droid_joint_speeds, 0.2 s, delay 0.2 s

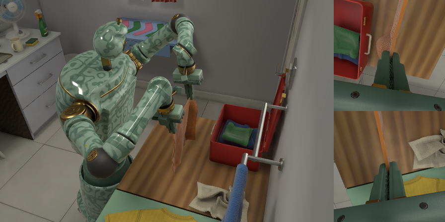R joints 114 45 -67 113 -117 125 -60, 462 -160 287, 11 21 -97, 99 -3 11, 3. L joints 143 19 -101 97 -93 106 -52, 471 44 303, 11 1 -99, -99 5 -11, 3. Torso joints 213. Base. Camera 752 -948 1026, -29 74 -61, 94 34 -4

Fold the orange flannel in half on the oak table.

[-0.08, 0.05, 0.06, 0.04, 0.02, -0.09, 0.04, 1.00, 0.12, -0.32, -0.22, -0.20, -0.08, 0.25, -0.22, 0.99, 0.000, 0.000, 0.000, 0.00]
